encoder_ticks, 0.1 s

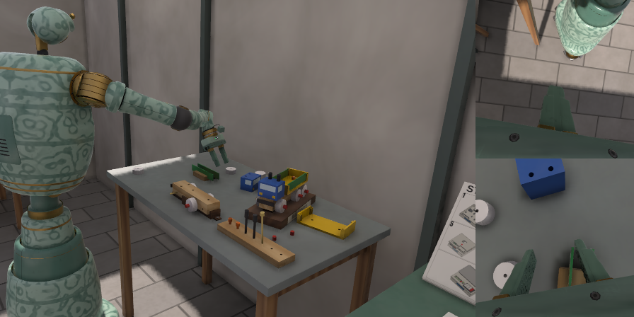R joints 67 41 -70 60 82 -115 -26, 548 -471 83, -8 -50 -86, -99 14 1, 54. L joints 75 72 -68 108 140 -111 -48, 396 326 222, -16 -30 -94, -87 50 -1, 0. Torso joints 355. Base. Camera -974 -1259 658, 86 40 -31, 43 -90 4
2816,2509,1254,2727,2986,738,1756,54,2898,2866,1278,3280,3646,781,1505,0,355,0,0,2048

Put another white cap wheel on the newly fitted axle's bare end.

2815,2505,1222,2747,2851,850,1589,62,2898,2866,1278,3280,3646,781,1505,0,355,0,0,2048
